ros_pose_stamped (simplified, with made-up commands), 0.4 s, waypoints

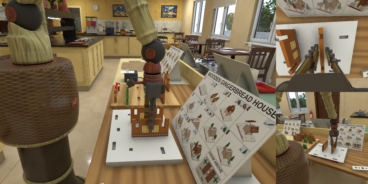R 568 -99 83, 0 1 -100, 20 -98 -1, 25. Base. Camera 594 -718 445, -12 93 -35, 99 13 1
pose: {position: {x: 0.5675, y: -0.0994, z: 0.0832}, orientation: {x: -0.995, y: -0.099, z: 0.000, w: 0.005}}
gripper: {position: 0.0246}
base: {forward: 0.0000, left: 0.0000, turn_left: 0.000}

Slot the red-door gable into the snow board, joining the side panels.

pose: {position: {x: 0.5683, y: -0.0948, z: 0.1166}, orientation: {x: -0.994, y: -0.108, z: 0.001, w: 0.005}}
gripper: {position: 0.0271}
base: {forward: 0.0000, left: 0.0001, turn_left: 0.000}
